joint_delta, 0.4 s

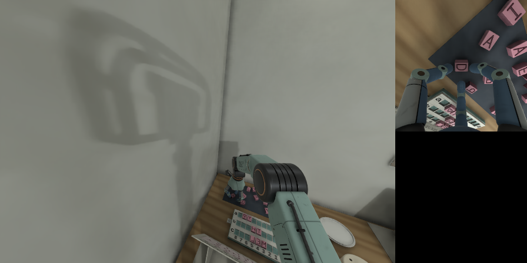R joints 6 51 68 1 52 92, 607 -64 28, 0 0 -100, -14 -99 0, 38, tips 0 -27 146, 24 14 146, -23 14 147. Torso joints 261. Base. Camera 65 203 742, 90 -7 -44, -7 -100 0

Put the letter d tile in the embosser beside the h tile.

R500505500500494500499t500501500i500500500m500500500
